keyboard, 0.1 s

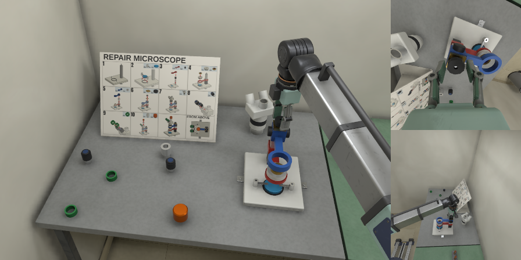R 261 687 801, 1 100 0, 23 0 -97, 46. Base. Camera 891, 0 67 74, 100 -1 0

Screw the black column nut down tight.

> q12
